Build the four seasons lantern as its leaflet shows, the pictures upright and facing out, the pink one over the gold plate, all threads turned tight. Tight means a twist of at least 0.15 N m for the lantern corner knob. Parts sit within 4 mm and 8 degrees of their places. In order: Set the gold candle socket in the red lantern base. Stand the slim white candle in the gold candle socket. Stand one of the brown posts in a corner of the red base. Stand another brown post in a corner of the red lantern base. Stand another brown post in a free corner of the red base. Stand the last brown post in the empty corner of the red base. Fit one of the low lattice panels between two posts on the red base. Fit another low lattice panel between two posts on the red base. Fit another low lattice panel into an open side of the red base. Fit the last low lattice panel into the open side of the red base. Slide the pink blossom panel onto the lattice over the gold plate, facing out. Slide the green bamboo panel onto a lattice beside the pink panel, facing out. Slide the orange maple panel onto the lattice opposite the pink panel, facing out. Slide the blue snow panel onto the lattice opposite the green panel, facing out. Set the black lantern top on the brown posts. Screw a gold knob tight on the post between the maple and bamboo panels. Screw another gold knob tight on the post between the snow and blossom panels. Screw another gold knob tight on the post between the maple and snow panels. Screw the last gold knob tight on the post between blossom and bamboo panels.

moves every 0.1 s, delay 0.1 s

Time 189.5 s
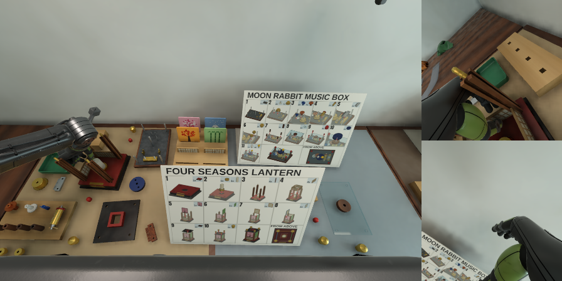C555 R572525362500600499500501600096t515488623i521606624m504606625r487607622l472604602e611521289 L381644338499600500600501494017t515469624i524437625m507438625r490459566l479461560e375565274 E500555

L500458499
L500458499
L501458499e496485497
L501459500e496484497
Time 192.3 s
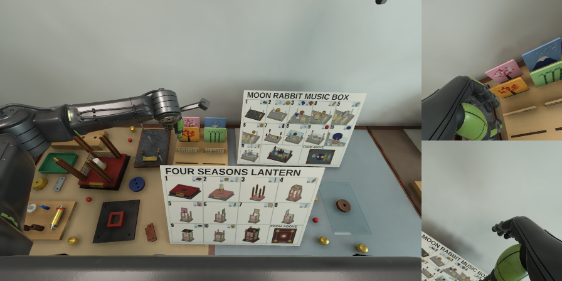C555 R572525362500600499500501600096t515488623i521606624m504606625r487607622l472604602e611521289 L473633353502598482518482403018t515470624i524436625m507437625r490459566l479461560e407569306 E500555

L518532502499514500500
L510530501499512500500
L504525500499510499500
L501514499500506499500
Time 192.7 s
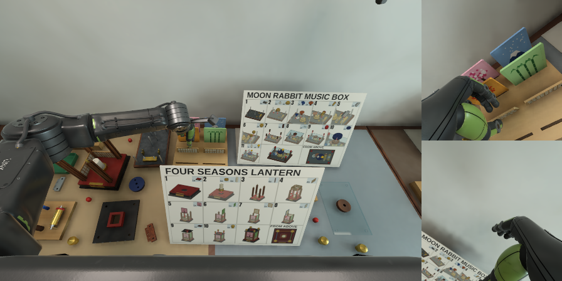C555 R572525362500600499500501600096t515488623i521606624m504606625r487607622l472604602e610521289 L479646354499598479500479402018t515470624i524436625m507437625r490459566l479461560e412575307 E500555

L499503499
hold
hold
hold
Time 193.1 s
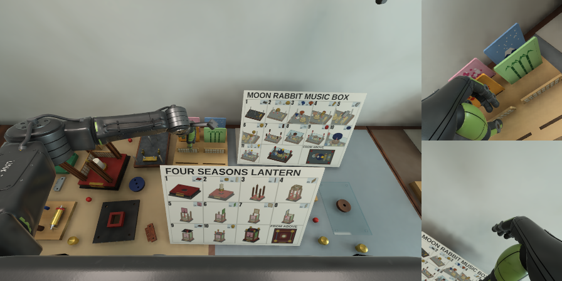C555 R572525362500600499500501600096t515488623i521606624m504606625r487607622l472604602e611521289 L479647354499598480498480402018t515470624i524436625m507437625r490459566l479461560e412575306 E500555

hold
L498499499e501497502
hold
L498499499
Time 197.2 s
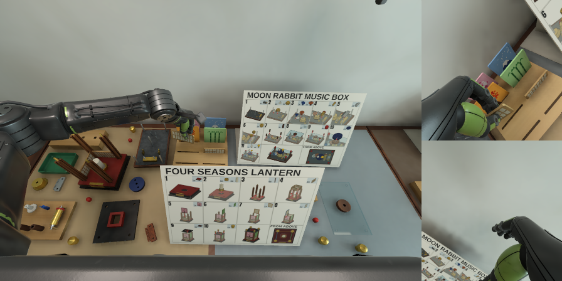C555 R572525362500600499500501600096t515488623i521606624m504606625r487607622l472604602e611521289 L475627353494599485464483408000t515461624i523446625m507447625r490458556l478459551e400562304 E500555

L482466493501516499500
L479468492501516499500e477480485
L476472491502517498500
L473475489501517498500
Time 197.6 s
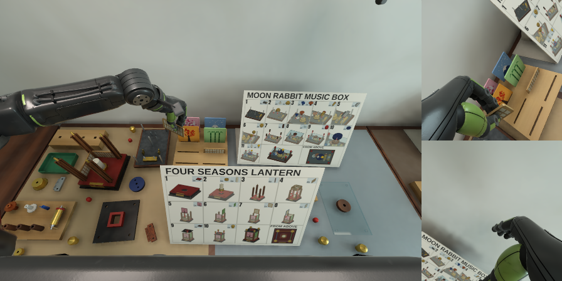C555 R572525362500600499500501600096t515488623i521606624m504606625r487607622l472604602e611521289 L468613350492599488442486419000t515461624i523446625m507447625r490458556l478459551e390554297 E500555

L470479488501516498500
L468483488501516499500
L466488488501516499500
L465492487501517498500
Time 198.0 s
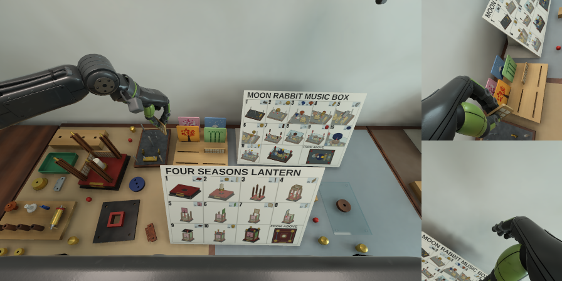C555 R572525362500600499500501600096t515488623i521606624m504606625r487607622l472604602e611521289 L455605346492599492424489435000t515461624i523446625m507447625r490458556l478459551e380552286 E500555

L464495486501517498500
L463498486501516499500
L463499486500516499500
L464501486500517498500
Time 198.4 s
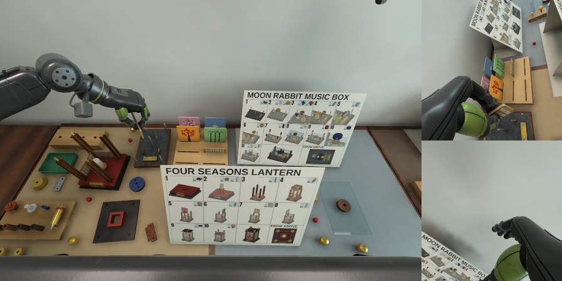C555 R572525362500600499500501600096t515488623i521606624m504606625r487607622l472604602e611521290 L440604340494600495411492455000t515461624i523446625m507447625r490458556l478459551e373552274 E500555

L465501487500517498500
L464501487501517499500t500489496i500506498r500499500l500499500
L464501487501517499500e495496488
L465501487500516498500
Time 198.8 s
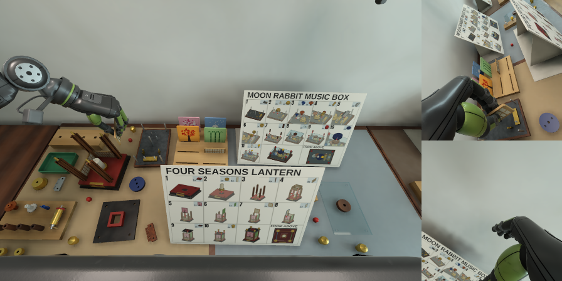C555 R572525363500600499500501600096t515488623i521606624m504606625r487607622l472604602e611521290 L424605335496600497402495479000t515461624i524446625m507447625r490457556l478458551e370551267 E500555

L466501487500516498500
L467502487500515499500
L471502489500514499500
L477502491499511499500
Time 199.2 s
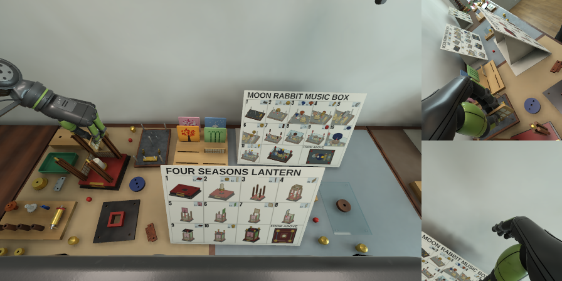C555 R572525363500600499500501600096t515488623i521606624m504606625r487607622l472604602e611521290 L410605330498600498400498501000t515461624i524446625m507446625r490457556l478458551e369551263 E500555

L487501494499506500500
hold
hold
hold
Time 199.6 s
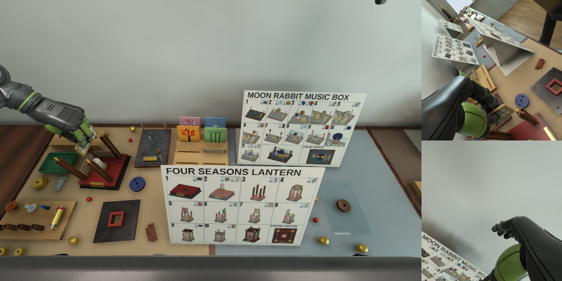C555 R572525363500600499500501600096t515488623i521606624m504606625r487607622l472604602e611521290 L405606328499600497400499509000t515461624i524446625m507446625r490457556l478458551e369551263 E500555

hold
hold
L502499500
hold
hold
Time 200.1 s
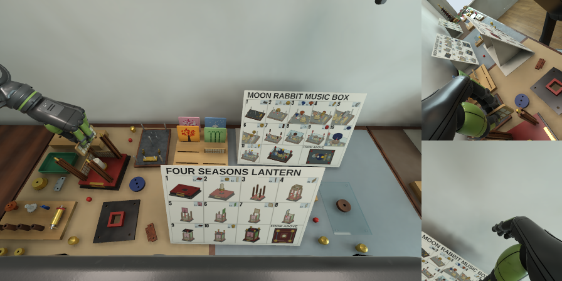C555 R572525363500600499500501600096t515488623i521606624m504606625r487607622l472604602e611521290 L406606328499600497400499509000t515461624i524446625m507446625r490457556l478458551e369552263 E500555

hold
L500503499501499499500
L500508499502498499500
L500513498502499499500
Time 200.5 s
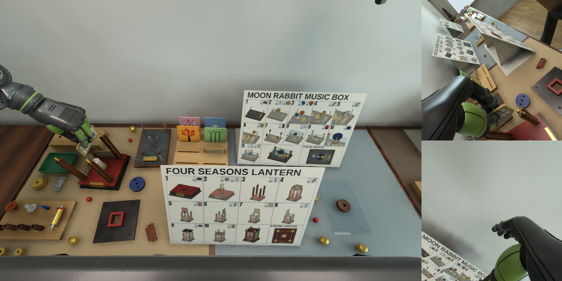C555 R572525363500600499500501600096t515488623i521606624m504606625r487607622l472604602e611521290 L405608328500600498400500507000t515461624i524446625m507446625r490457556l478458551e369552263 E500555

L501515498
L501509499
hold
hold
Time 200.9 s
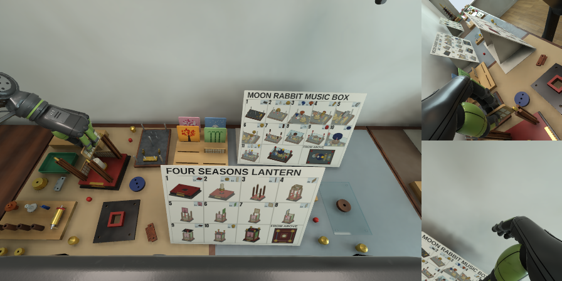C555 R572525363500600499500501600096t515488623i521606624m504606625r487607622l472604602e611521290 L406612328500600499400500507000t515461624i524446625m507446625r490457556l478458551e369553263 E500555

hold
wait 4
L500499498500499500500
L500501498
L501505499
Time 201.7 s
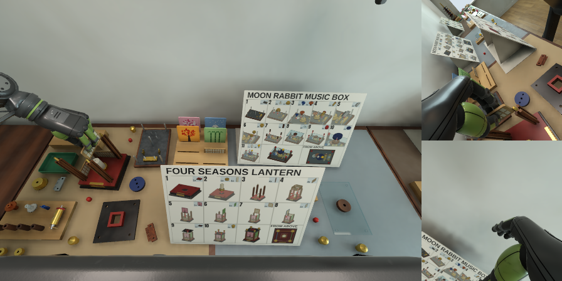C555 R572525363500600499500501600096t515488623i521606624m504606625r487607622l472604602e611521290 L405613328500600499400500507000t515461624i524446625m507446625r490457556l478458551e369553262 E500555

L501509499
hold
L500502499
Lt501489496
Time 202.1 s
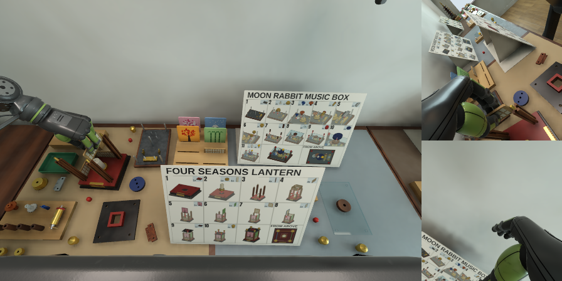C555 R572525363500600499500501600096t515488623i521606624m504606625r487607622l472604602e611521290 L405615328500600499400500507000t515461624i524446625m507446625r490457556l478458551e369553263 E500555

hold
L501501499
L501512499
L501525499
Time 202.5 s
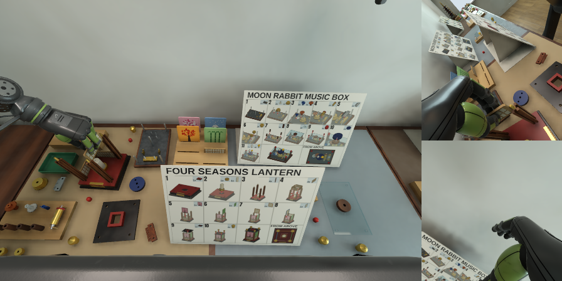C555 R572525363500600499500501600096t515488623i521606624m504606625r487607622l472604602e611521290 L405618328500600499400500507000t515461624i524446625m507447625r490457556l478458551e369554263 E500555

L501532499
L501533500
L501534499e504508509
L501536499
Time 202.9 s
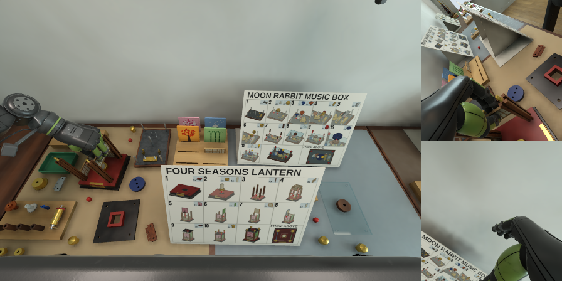C555 R572525363500600499500501600096t515488623i521606624m504606625r487607622l472604602e611521290 L406630328501600499400501507000t515461624i524446625m507447625r490457556l478458551e370557265 E500555

L501536499
L501535499
L500530499
L500523499
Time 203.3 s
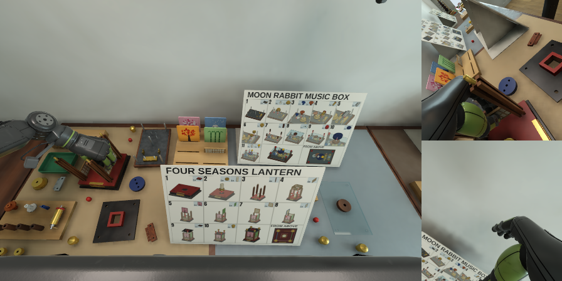C555 R572525363500600499500501600096t515488623i521606624m504606625r487607622l472604602e611521290 L406646328501600499400501507000t515461624i524446625m507447625r490457556l478458551e373562269 E500555

L501512499
hold
L501499499500500501500
hold
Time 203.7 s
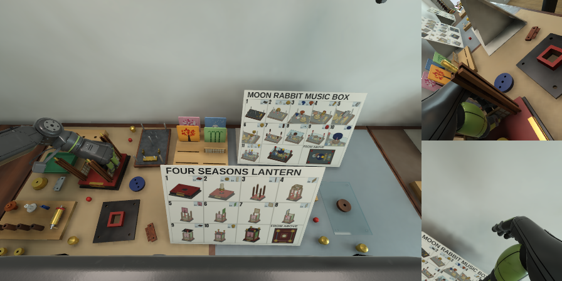C555 R572525363500600499500501600096t515488623i521606624m504606625r487607622l472604602e611521290 L406650328500600499400501507000t515461624i524446625m507447625r490457556l478458551e374565271 E500555

hold
hold
Lt501492497i498505498m499506497
Lt500497499i499502499m500502499
Lt500501500i500499500m500499500
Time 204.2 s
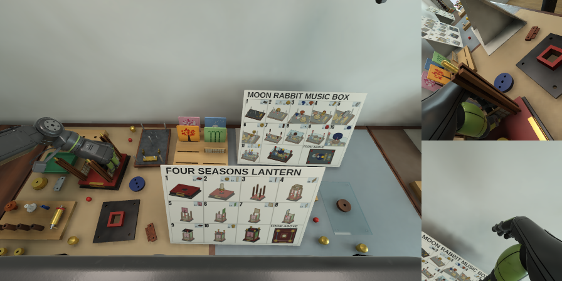C555 R572525363500600499500501600096t515488623i521606624m504606625r487607622l472604602e611521290 L406650328500600499400500507000t515461624i524446625m507447625r490457556l478458551e374565271 E500555

Lt500503500i501496500m500497500
L500499499t500505500i501495500m500495500
Lt500507500i500493500m500492500r500502503l501502502
Lt500504500r500503504l500501503
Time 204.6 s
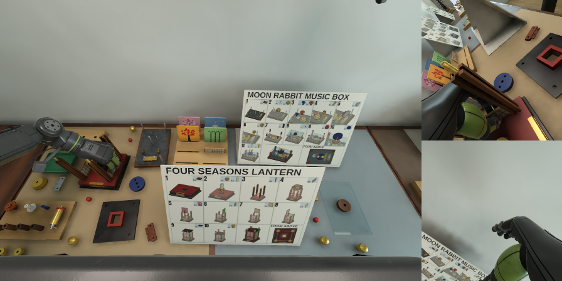C555 R572525363500600499500501600096t515488623i521606624m504606625r487607622l472604602e611521290 L406650328500600499400500507008t515466624i525442625m507442625r490457556l478458551e374565271 E500555

Lm499497500r500502506l501502505
hold
Lt500500501l500500502
Lr500500502l500500502
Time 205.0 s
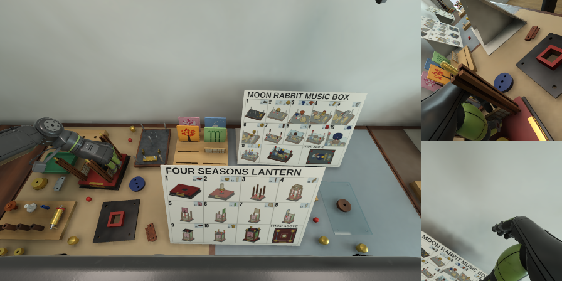C555 R572525363500600499500501600096t515488623i521606624m504606625r487607622l472604602e611521290 L406650328500600499400500507016t515468624i524438625m506438625r490460562l479461556e374565271 E500555

Lr500500502
Lr500500502
L501496499r500500502l500500502
L501482499
L500466499l501500501
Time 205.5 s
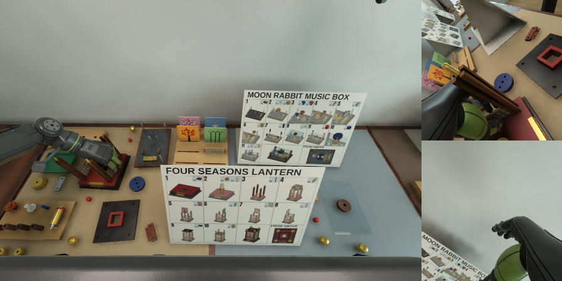C555 R572525363500600499500501600096t515488623i521606624m504606625r487607622l472604602e611521290 L406647328500600499400500507016t515468625i524438625m506438625r490460566l478461559e373564270 E500555

L500459499
L500459499
L501459499e495483492
L501459499
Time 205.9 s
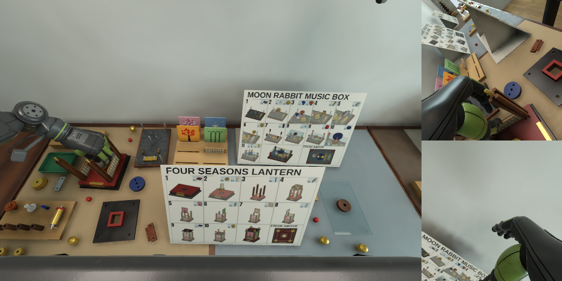C555 R572525363500600499500501600096t515488623i521606624m504606625r487607622l472604602e611521290 L406630328500600499400500506016t515468625i524438625m506438625r490460566l479461559e370557266 E500555

L501459499
L500462499500497500500
L500475499500482500500
L500489499500466499500
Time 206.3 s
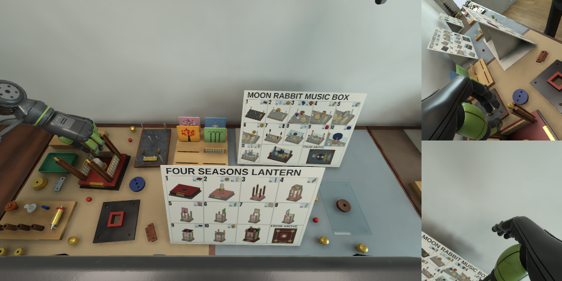C555 R572525363500600499500501600096t515488623i521606624m504606625r487607622l472604602e611521289 L406616328499600499400499496016t515468625i524438625m506438625r490460566l479461559e368553260 E500555

L500497499500458499500
L500498499500457500500
L501497499500458500500
L501498499500461499500
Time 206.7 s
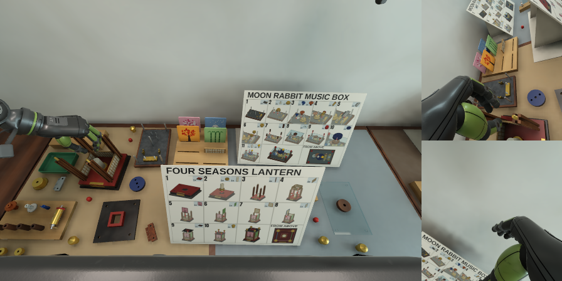C555 R572525363500600499500501600096t515488623i521606624m504606625r487607622l472604602e611521290 L406615329500600499421499439016t515468625i524438625m506438625r490460566l479461559e366549247 E500555

L502498499500473499500
L502498499500489499500
hold
hold
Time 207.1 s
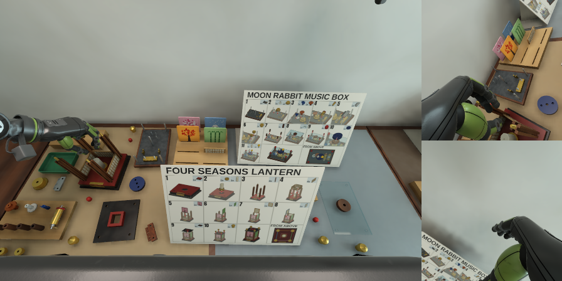C555 R572525363500600499500501600096t515488623i521606624m504606625r487607622l472604602e611521290 L406615329501600499438500421016t515468625i524438625m506438625r490460566l479461559e366547243 E500555

hold
hold
L509497507
L519496517
L527496525
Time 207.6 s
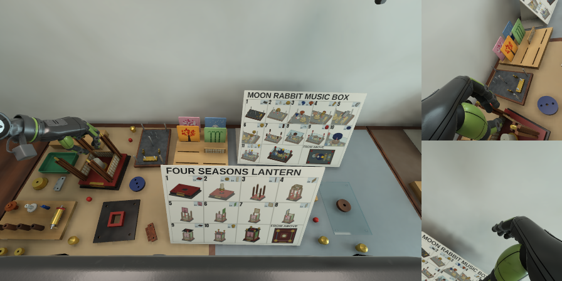C555 R572525363500600499500501600096t515488623i521606624m504606625r487607622l472604602e611521290 L408615331501600499438500421016t515468625i524438625m506438625r490460566l479461559e366549248 E500555

L530497529
L529498528e507508536
L525499524
L521501519
